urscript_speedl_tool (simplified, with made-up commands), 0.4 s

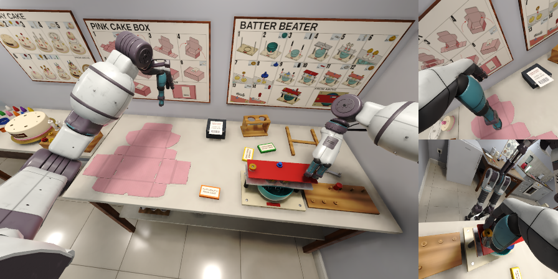R 413 553 351, 1 100 0, -67 1 -75, 20, tips 21 37 153, 34 77 154, 8 78 153. L -199 401 665, 0 100 0, -12 0 -99, 119, tips 21 13 152, 30 -130 154, 6 -130 154. Base. Camera 749, 0 73 68, 100 0 0

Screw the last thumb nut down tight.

right: speedl(in_tool([-0.001, -0.001, -0.002, 0.01, 0.01, 1.74]), a=5)
right: rq_move(245)
right: set_thumb([0.000, 0.015, -0.003])
right: set_index([0.000, -0.004, -0.002])
right: set_middle([0.000, -0.004, -0.001])
left: speedl(in_tool([0.000, 0.000, 0.000, 0.00, 0.00, 0.00]), a=5)
left: rq_move(0)
left: set_thumb([0.000, 0.000, 0.000])
left: set_index([0.000, 0.000, 0.000])
left: set_middle([0.000, 0.000, 0.000])
set_base([0.000, 0.000, 0.000])
